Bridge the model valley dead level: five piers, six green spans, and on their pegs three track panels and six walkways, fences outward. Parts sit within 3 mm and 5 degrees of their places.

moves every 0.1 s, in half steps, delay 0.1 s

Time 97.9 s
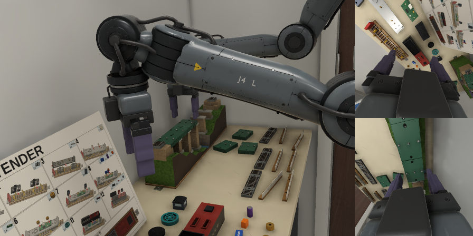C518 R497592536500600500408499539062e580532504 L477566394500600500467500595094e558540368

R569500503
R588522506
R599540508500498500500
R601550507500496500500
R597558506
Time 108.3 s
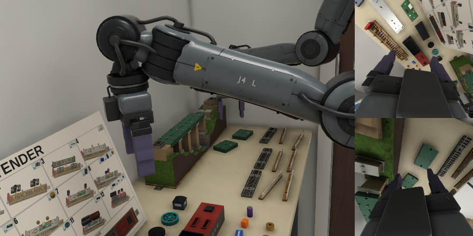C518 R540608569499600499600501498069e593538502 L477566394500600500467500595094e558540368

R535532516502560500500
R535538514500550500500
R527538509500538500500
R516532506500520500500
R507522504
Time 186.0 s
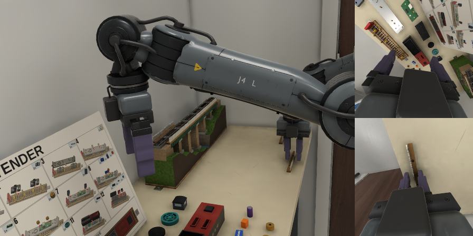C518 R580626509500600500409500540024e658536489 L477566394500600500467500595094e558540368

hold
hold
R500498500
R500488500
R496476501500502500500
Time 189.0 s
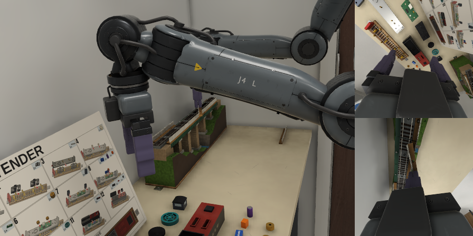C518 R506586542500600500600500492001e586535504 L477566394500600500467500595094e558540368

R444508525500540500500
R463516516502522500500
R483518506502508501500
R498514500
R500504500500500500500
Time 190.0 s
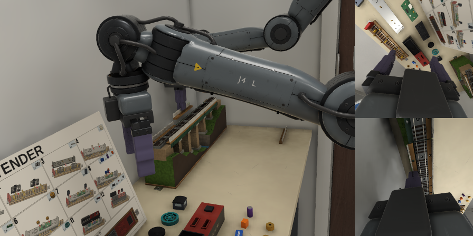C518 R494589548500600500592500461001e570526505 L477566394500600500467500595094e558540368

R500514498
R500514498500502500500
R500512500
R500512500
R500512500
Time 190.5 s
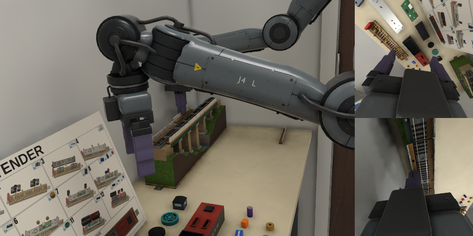C518 R494593548500600500592500460001e570525505 L477566394500600500467500595094e558540368

R502510500
R502508500
hold
R500502500
hold
hold
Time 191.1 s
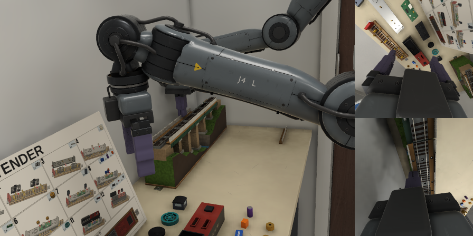C518 R494595548500600500592500460001e569525504 L477566394500600500467500595094e558540368

R500502500500500500513
hold
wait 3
R500500500
R500494500
R500484500
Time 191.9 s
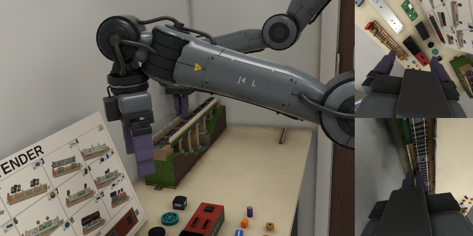C518 R494595548500600500592500460014e569525504 L477566394500600500467500595094e558540368

R511474501500494500510
R530470503500482500500
R552480503500466500500
R569494503500450500500
R575506503500438500500
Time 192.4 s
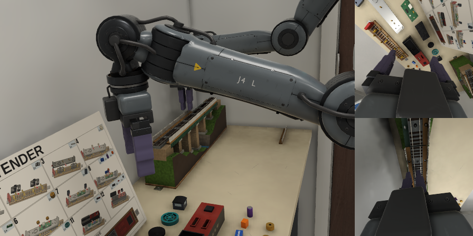C518 R500589548500600500597500474014e577531505 L477566394500600500467500595094e558540368

R573512504500432498500
R567514503500432498500
R563516504500432500500
R563518502500432500500
R561520503500432498500
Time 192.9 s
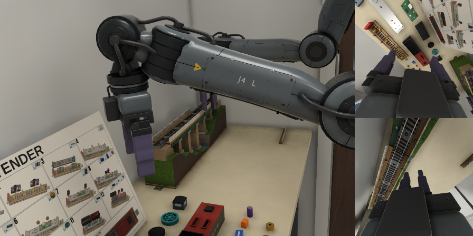C518 R519592549500600500593500536024e596540501 L477566394500600500467500595094e558540368

R557520504500432498500
R554520503500432500500
R554522503500430500500
R555522504500430500500
R554520503500432500500
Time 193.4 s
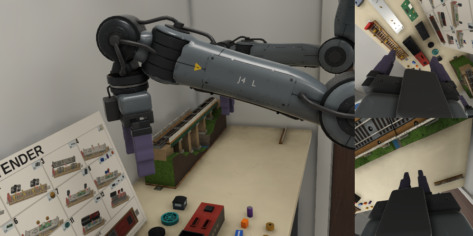C518 R536598550500600500550500586024e607543495 L477566394500600500467500595094e558540368

R554520503500432498500
R554522503500432500500
R555522504500432500500
R559522503500432498500
R559522503500432500500
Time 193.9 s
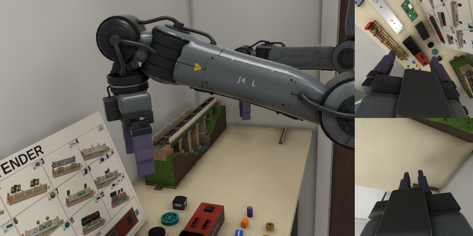C518 R551604551500600500486500599024e615544489 L477566394500600500467500595094e558540368

R561524503500432500500
R565524504500432500500
R567526505500434500500
R571528504500434500500
R571532502500442500500
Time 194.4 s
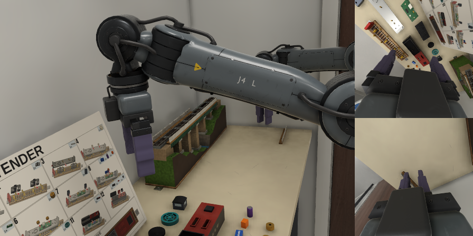C518 R568610552500600500428500569024e623545485 L477566394500600500467500595094e558540368

R563534504500454500500
R547532505500470500500
R523528502500486500500
R508520500
hold
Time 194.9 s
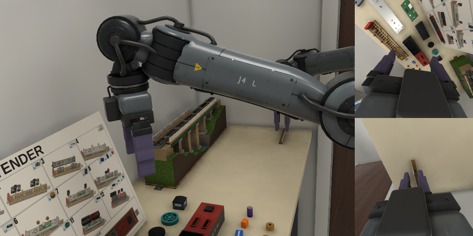C518 R583619553500600500407500538024e635543489 L477566394500600500467500595094e558540368

R500500500500500500500
hold
hold
R500504500
R500508498
R498512499
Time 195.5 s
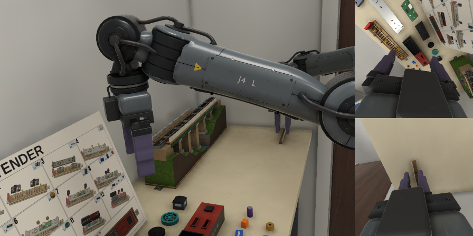C518 R583621552500600500407500537024e636543490 L477566394500600500467500595094e558540368

R498518499
R500522500
R500520500
R500514500
R500508500500500500476
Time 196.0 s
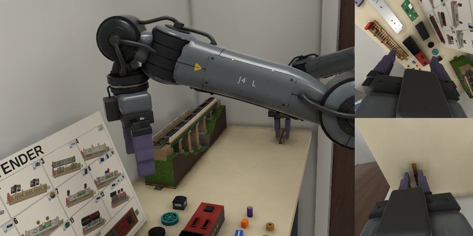C518 R583625552500600500407500537024e638542493 L477566394500600500467500595094e558540368

hold
hold
R500500500
hold
hold
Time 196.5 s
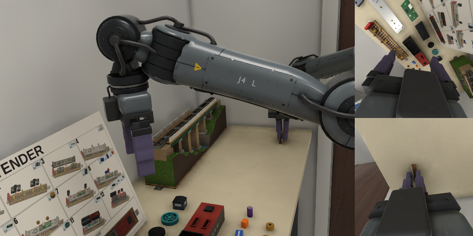C518 R583626552500600500407500537005e638542494 L477566394500600500467500595094e558540368

R500498500
R498490500
R494478501500504500500
R480464511500514500500
R466454521500528500500
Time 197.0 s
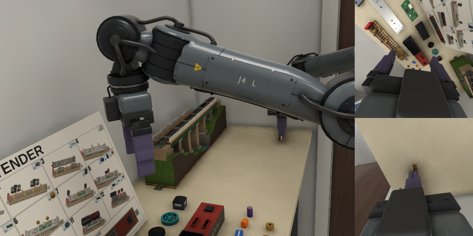C518 R582623553500600500408500540001e637542493 L477566394500600500467500595094e558540368

R452454529500544500500
R442458531500556500500
R442462531500564500500
R446464532500566500500
R452468529500566498500
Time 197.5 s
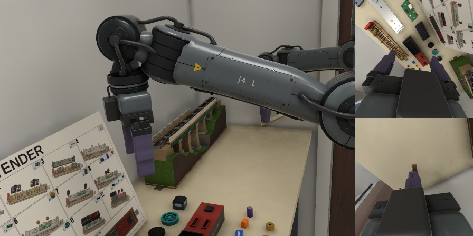C518 R568611561500600500439500579001e621544492 L477566394500600500467500595094e558540368

R453470527500566498500
R453470527500568500500
R455470526502568500500
R457472526502566500500
R457472526500566500500
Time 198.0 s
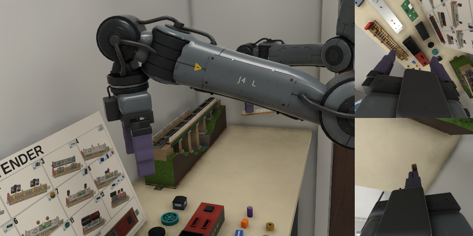C518 R556603568500600500493500600001e611543497 L477566394500600500467500595094e558540368

R459472525500568500500
R458472523500568500500
R458472523500566500500
R457474526500566500500
R457474526502568500500
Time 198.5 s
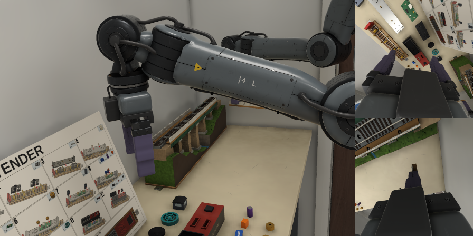C518 R543595575500600499561500580001e603540505 L477566394500600500467500595094e558540368

R457474526502568500500
R455476526500566502500
R453478527500566502500
R451480527500568500500
R450482529500568500500
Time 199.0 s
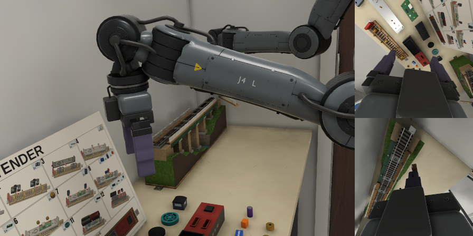C518 R531588583500600500597500526001e593535515 L477566394500600500467500595094e558540368

R444484533500566500500
R443490533500562500500
R446498530500552500500
R453506527502540500500
R470514518502524500500
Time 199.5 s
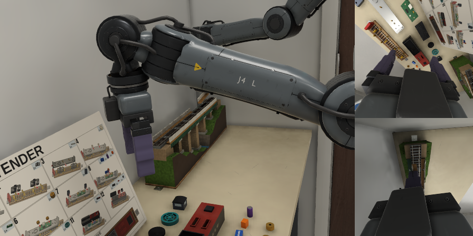C518 R517586591500600499596500472001e576521525 L477566394500600500467500595094e558540368

R487518507500510502500
R498514500
hold
hold
hold
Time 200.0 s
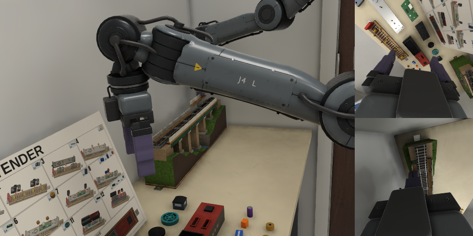C518 R513589593500600500592500461001e570514528 L477566394500600500467500595094e558540368

R500504500
R499506502
R499510502
R500514498
R500516498
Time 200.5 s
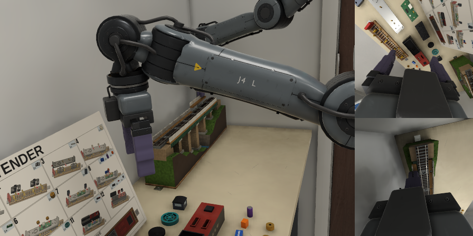C518 R513591593500600500592500461001e570513528 L477566394500600500467500595094e558540368

R500514498
R500510500
R502512500
R502510500
R502508500
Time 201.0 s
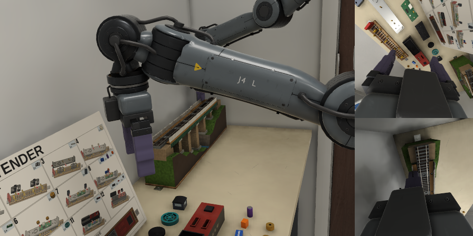C518 R513595593500600500592500461001e569512529 L477566394500600500467500595094e558540368

hold
R500502500
hold
hold
R500502500500500500513
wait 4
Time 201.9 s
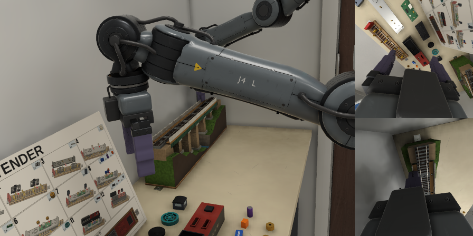C518 R513595593500600500592500461002e569512529 L477566394500600500467500595094e558540368

hold
R500494500
R500484500
R508470498500500500540
R523454492500500498540
